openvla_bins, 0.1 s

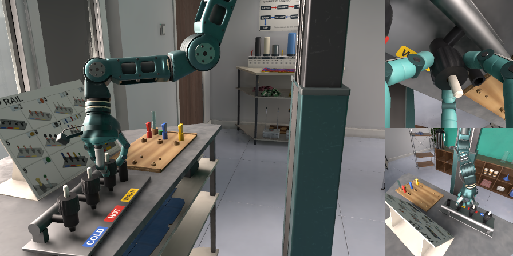R -224 98 884, 2 83 55, -4 -55 83, 39, tips 0 -28 152, 23 14 152, -25 14 152. Base. Camera 439, -3 -96 -29

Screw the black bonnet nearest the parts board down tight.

128 128 128 128 128 128 71 128 126 128 128 128 128 127 129 128 128 128 128
